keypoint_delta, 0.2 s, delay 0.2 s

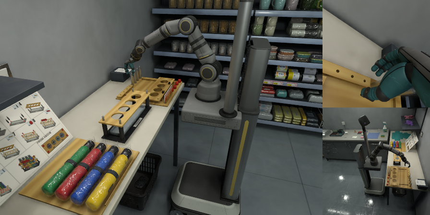R -214 522 1341, 1 100 0, -76 1 65, 35, tips 12 15 105, 18 64 106, 4 63 106. Base. Camera 1524, -1 51 86, 100 2 0

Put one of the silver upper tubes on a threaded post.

R494512614511500516482499483t500500500i500500500m500500500 B500500500
